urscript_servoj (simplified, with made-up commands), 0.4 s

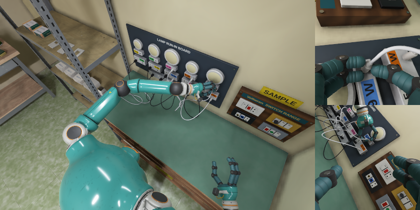R joints 50 130 -87 131 68 65 44, 380 -367 259, 80 60 7, 27 -46 85, 79, tips 0 -48 146, 12 47 147, -12 48 147. L joints 108 31 -74 71 48 -29 43, 714 -148 286, 70 -63 -33, -19 28 -94, 8, tips 0 13 130, 12 -11 131, -12 -12 131. Torso joints 436. Base. Camera 93 -286 1024, 40 39 -83, 61 -79 -7
right: servoj([0.8682, 2.2661, -1.5159, 2.2867, 1.1851, 1.1427, 0.7661])
right: rq_move(95)
right: set_thumb([0.000, -0.048, 0.146])
right: set_index([0.012, 0.047, 0.147])
right: set_middle([-0.012, 0.048, 0.147])
left: servoj([1.8854, 0.5450, -1.2863, 1.2405, 0.8397, -0.4992, 0.7467])
left: rq_move(240)
left: set_thumb([0.000, 0.013, 0.130])
left: set_index([0.012, -0.011, 0.131])
left: set_middle([-0.012, -0.012, 0.131])
set_torso([0.436])
set_base([0.000, 0.000, 0.0000])

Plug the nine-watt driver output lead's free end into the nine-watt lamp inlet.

right: rq_move(94)
right: set_index([0.012, 0.048, 0.147])
right: set_middle([-0.012, 0.047, 0.146])
left: servoj([1.8860, 0.5433, -1.2874, 1.2375, 0.8417, -0.4985, 0.7452])
left: rq_move(255)
left: set_thumb([0.000, 0.005, 0.125])
left: set_index([0.012, -0.006, 0.128])
left: set_middle([-0.012, -0.005, 0.128])
